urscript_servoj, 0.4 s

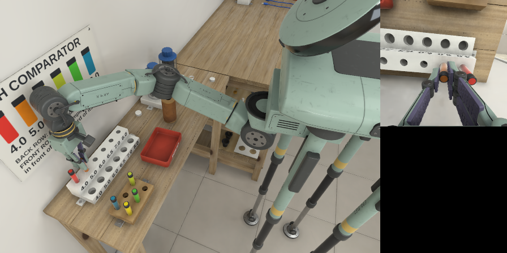R joints 11 106 -78 70 -78 106 -115, 756 263 107, 0 0 -100, 4 100 0, 14. Torso joints 581. Base. Camera 289 616 767, 19 -65 -73, -96 -27 -1
servoj([0.1833, 1.8448, -1.3592, 1.2283, -1.3692, 1.8540, -1.9988])
rq_move(226)
set_torso([0.581])
set_base([0.000, 0.000, 0.0000])

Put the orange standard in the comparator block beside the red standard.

servoj([0.1865, 1.8418, -1.3604, 1.2366, -1.3711, 1.8498, -1.9951])
rq_move(192)
set_base([0.000, 0.000, -0.0001])
